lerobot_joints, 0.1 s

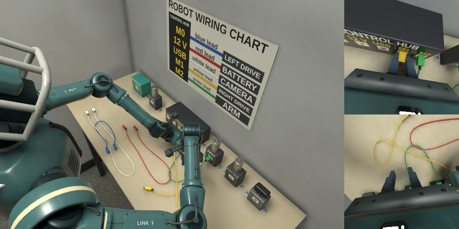R joints 63 30 -66 88 67 -99 52, 498 -147 133, -2 0 -100, 0 100 0, 34. L joints 82 7 -125 69 37 -47 -78, 634 47 46, 71 0 -71, 0 -100 -1, 17. Torso joints 496. Base. Camera 123 -541 954, 43 57 -70, 80 -61 0
{"right_j1.pos": 63.3, "right_j2.pos": 30.0, "right_j3.pos": -65.7, "right_j4.pos": 88.0, "right_j5.pos": 67.3, "right_j6.pos": -99.3, "right_j7.pos": 51.5, "right_grip.pos": 31, "left_j1.pos": 82.4, "left_j2.pos": 7.4, "left_j3.pos": -125.0, "left_j4.pos": 69.2, "left_j5.pos": 37.0, "left_j6.pos": -47.0, "left_j7.pos": -78.3, "left_grip.pos": 15, "t1.pos": 495.7, "forward.pos": 0.0, "left.pos": 0.0, "turn_left.pos": 0.0}

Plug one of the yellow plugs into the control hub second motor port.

{"right_j1.pos": 63.3, "right_j2.pos": 29.9, "right_j3.pos": -65.7, "right_j4.pos": 88.0, "right_j5.pos": 67.4, "right_j6.pos": -99.4, "right_j7.pos": 51.5, "right_grip.pos": 31, "left_j1.pos": 82.5, "left_j2.pos": 7.5, "left_j3.pos": -125.0, "left_j4.pos": 69.5, "left_j5.pos": 36.9, "left_j6.pos": -47.2, "left_j7.pos": -78.1, "left_grip.pos": 31, "t1.pos": 495.7, "forward.pos": -0.1, "left.pos": 0.0, "turn_left.pos": 0.0}
